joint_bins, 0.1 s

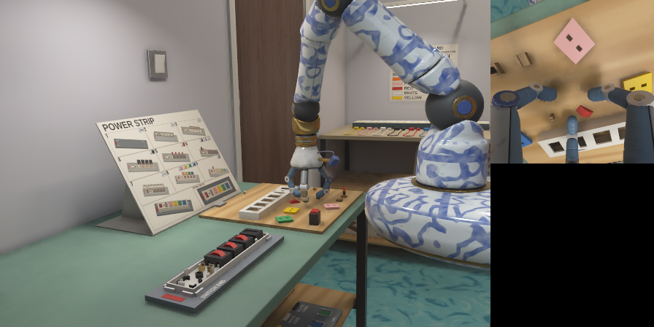R joints -25 40 -44 125 50 36 -98, 421 -82 21, 0 0 -100, 74 67 0, 50, tips 0 -33 134, 29 17 134, -28 16 134. Torso joints 499. Base. Camera 10 1021 348, 47 -86 -19, -88 -47 -4

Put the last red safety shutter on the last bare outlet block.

129 129 130 128 130 127 127 90 128 128 128 128 128 128 128 128 128 128 128 128 128
